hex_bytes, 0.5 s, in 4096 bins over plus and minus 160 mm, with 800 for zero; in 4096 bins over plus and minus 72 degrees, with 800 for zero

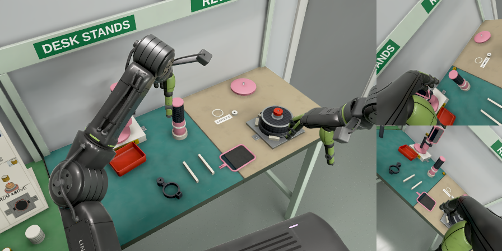R 274 607 518, 0 100 -1, -64 1 76, 96, tips 15 -12 123, 21 106 124, 4 106 125, -13 107 122, -28 104 102. L -77 533 636, 0 100 0, 11 0 -99, 96, tips 15 12 123, 21 -106 124, 4 -106 125, -13 -107 122, -28 -104 102. Base. Camera 1647, -3 71 71, 100 4 0

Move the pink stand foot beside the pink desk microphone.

7F28018028007FF8000008008008008008008008008008008008008008008008008007F5802800800800000800800800800800800800800800800800800800800800AAF4CB86B
